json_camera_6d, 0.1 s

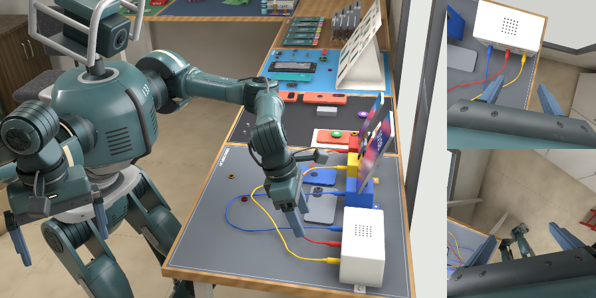R -251 150 769, 7 86 50, -90 27 -35, 110. L 168 152 1042, 38 83 40, -25 51 -82, 70. Base. Camera 818, -7 -86 -51
{"right": {"position": [-0.251, 0.150, 0.769], "rotation": [0.439, 0.427, -0.790, -0.896, 0.274, -0.350], "gripper": 0.110}, "left": {"position": [0.168, 0.152, 1.042], "rotation": [0.890, -0.208, -0.405, -0.254, 0.511, -0.821], "gripper": 0.070}, "base": [0.000, 0.000, 0.000]}

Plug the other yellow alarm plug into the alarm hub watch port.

{"right": {"position": [-0.251, 0.150, 0.769], "rotation": [0.439, 0.427, -0.790, -0.896, 0.274, -0.350], "gripper": 0.110}, "left": {"position": [0.159, 0.144, 1.040], "rotation": [0.892, -0.204, -0.403, -0.252, 0.514, -0.820], "gripper": 0.071}, "base": [0.000, 0.000, 0.000]}
